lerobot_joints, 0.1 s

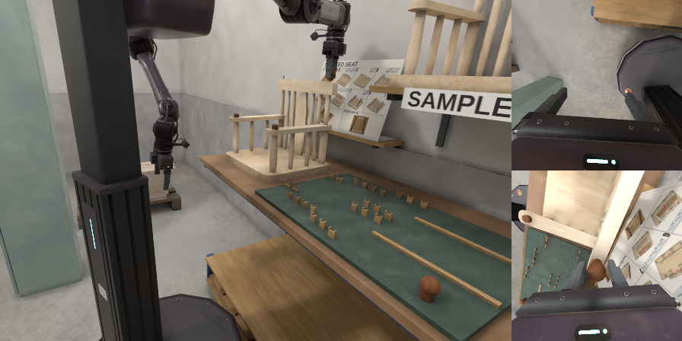R joints 71 -5 2 27 -27 -98 -66, 713 -141 1163, 0 0 -100, 99 12 0, 42. L joints 44 43 -124 93 -33 -45 119, 187 270 758, -1 23 -97, -29 -93 -21, 110. Torso joints 925. Base. Camera -383 -686 1162, 73 61 -32, 65 -76 3
{"right_j1.pos": 70.8, "right_j2.pos": -5.0, "right_j3.pos": 2.5, "right_j4.pos": 26.7, "right_j5.pos": -27.4, "right_j6.pos": -98.2, "right_j7.pos": -65.6, "right_grip.pos": 38, "left_j1.pos": 44.0, "left_j2.pos": 42.8, "left_j3.pos": -123.9, "left_j4.pos": 93.2, "left_j5.pos": -33.4, "left_j6.pos": -44.5, "left_j7.pos": 118.8, "left_grip.pos": 100, "t1.pos": 925.0, "forward.pos": 0.0, "left.pos": 0.0, "turn_left.pos": 0.0}

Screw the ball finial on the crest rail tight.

{"right_j1.pos": 75.0, "right_j2.pos": -3.9, "right_j3.pos": 1.9, "right_j4.pos": 19.0, "right_j5.pos": -35.1, "right_j6.pos": -94.8, "right_j7.pos": -82.9, "right_grip.pos": 38, "left_j1.pos": 44.0, "left_j2.pos": 42.8, "left_j3.pos": -123.9, "left_j4.pos": 93.2, "left_j5.pos": -33.4, "left_j6.pos": -44.5, "left_j7.pos": 118.8, "left_grip.pos": 100, "t1.pos": 924.7, "forward.pos": 0.0, "left.pos": 0.1, "turn_left.pos": 0.0}
